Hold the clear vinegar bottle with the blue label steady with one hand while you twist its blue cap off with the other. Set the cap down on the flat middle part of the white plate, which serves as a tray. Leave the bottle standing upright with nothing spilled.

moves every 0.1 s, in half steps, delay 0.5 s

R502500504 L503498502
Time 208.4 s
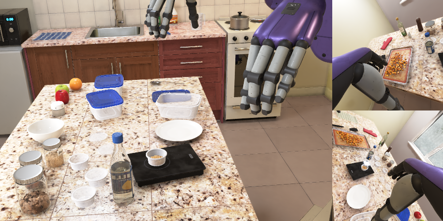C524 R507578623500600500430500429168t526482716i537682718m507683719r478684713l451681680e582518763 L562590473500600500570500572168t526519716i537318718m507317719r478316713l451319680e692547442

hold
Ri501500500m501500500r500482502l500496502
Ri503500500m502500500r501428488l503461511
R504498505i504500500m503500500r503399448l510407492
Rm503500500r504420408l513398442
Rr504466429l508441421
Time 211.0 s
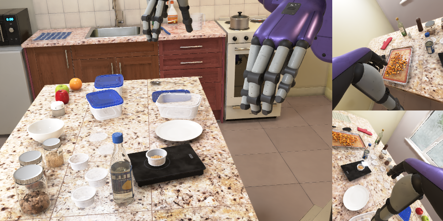C524 R499583626503600496425500434168t526481716i541682718m511683719r483570616l463568604e574533765 L562590473500600500570500572168t526519716i537318718m507317719r478316713l451319680e692547442

R478518482502504501500e407592441
R479516478502504501500e405592433
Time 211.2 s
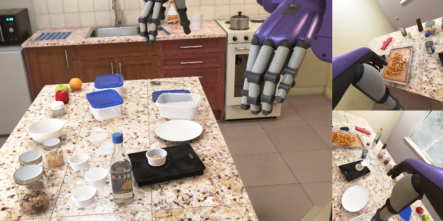C524 R497585625504600495424499435168t526481716i541682718m511683719r483570616l463568604e571537764 L562590472500600500570500572168t526519716i537318718m507317719r478316713l451319680e692547442

R481516474503504499500e405590426
R481514470503504499500e408584421
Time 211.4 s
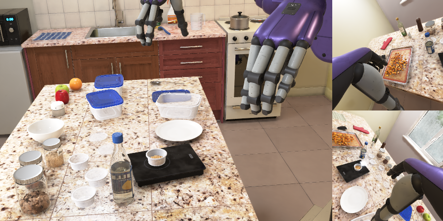C524 R494587625505600494422500437168t526481716i541682718m511683719r483570616l463568604e567542763 L562590473500600500570500572168t526519716i537318718m507317719r478316713l451319680e692547442

R483512466502504501500
R484508465502504501500
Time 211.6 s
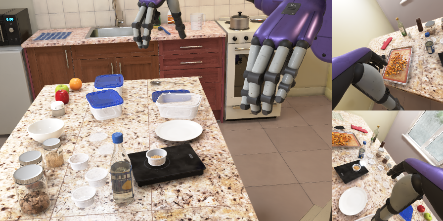C524 R491589623506600494421501439168t526481716i541682718m511683719r483570616l463568604e562548761 L562590473500600500570500572168t526519716i537318718m507317719r478316713l451319680e692547442

R485506463503504502500e420574409 Le492512505
R486504461502504504500
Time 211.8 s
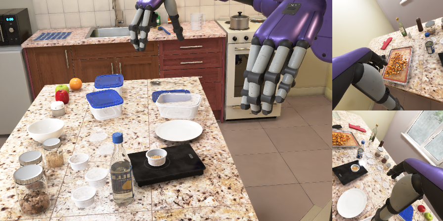C524 R488590620506600494420501440168t526481716i541682718m511683719r483570616l463568604e557554758 L562590473500600500570500572168t526519716i537318718m507317719r478316713l451319680e692547442

R489498453502504504500
R491494453504502505500e432546405
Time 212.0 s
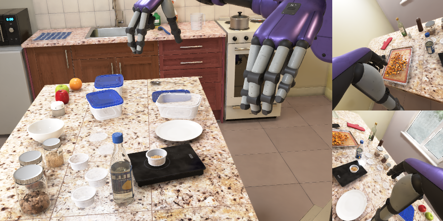C524 R486592617507600494419502442168t526481716i541682718m511683719r483570616l463568604e551559753 L562590473500600500570500572168t526519716i537318718m507317719r478316713l451319680e692547442

R494494456504502505500e442536414
R496492460502502504500e446530411
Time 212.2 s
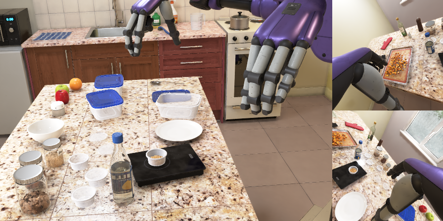C524 R484593613507600495417503444168t526481716i541682718m511683719r483570616l463568604e545564748 L562590473500600500570500572168t526519716i537318718m507317719r478316713l451319680e692547442

R498490461502502504500e452526417
R500490462501502505500
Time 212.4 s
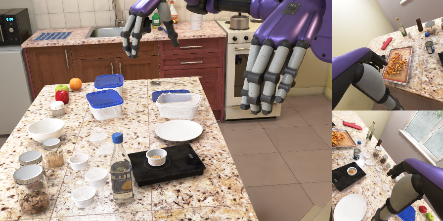C524 R482593608506600495416503445168t526481716i541682718m511683719r483570616l463568604e541568742 L562590473500600500570500572168t526519716i537318718m507317719r478316713l451319680e692547442

R500486465501502505500
R502488471501502503500
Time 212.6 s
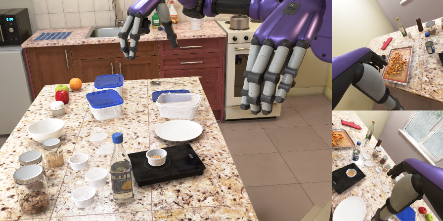C524 R481593603505600497416503446168t526481716i541682718m511683719r483570616l463568604e535572735 L562590472500600500570500572168t526519716i537318718m507317719r478316713l451319680e692547442

R499488474501502503500
R501490479501502503500e476504443
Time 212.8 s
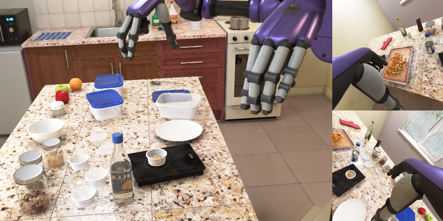C524 R480592599505600498415503447168t526481716i541682718m511683719r483570616l463568604e531574729 L562590473500600500570500572168t526519716i537318718m507317719r478316713l451319680e692547442

R504490481501502503500
R504488486500500504500
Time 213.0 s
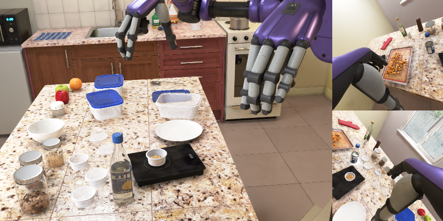C524 R480591595503600499414502448168t526481716i541682718m511683719r483570616l463568604e528575723 L562590472500600500570500572168t526519716i537318718m507317719r478316713l451319680e692547442

R503494490
R500498496499500502500
